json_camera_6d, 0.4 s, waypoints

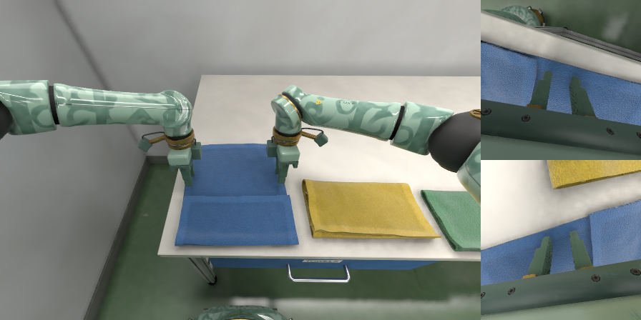R 115 43 584, 1 77 63, 4 63 -77, 28. L -146 50 579, 1 77 64, -3 -64 77, 28. Base. Head 0 52. Camera 1320, 0 -62 -79
{"right": {"position": [0.115, 0.043, 0.584], "rotation": [0.999, -0.032, 0.026, 0.040, 0.633, -0.773], "gripper": 0.028}, "left": {"position": [-0.146, 0.050, 0.579], "rotation": [-1.000, 0.025, -0.016, -0.028, -0.639, 0.768], "gripper": 0.028}, "base": [0.000, 0.000, 0.000], "head": [-0.001, 0.908]}

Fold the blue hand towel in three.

{"right": {"position": [0.105, -0.052, 0.647], "rotation": [1.000, -0.019, 0.020, 0.027, 0.738, -0.674], "gripper": 0.034}, "left": {"position": [-0.150, -0.046, 0.644], "rotation": [-1.000, 0.018, -0.003, -0.015, -0.742, 0.670], "gripper": 0.035}, "base": [0.000, 0.000, 0.001], "head": [-0.003, 0.908]}
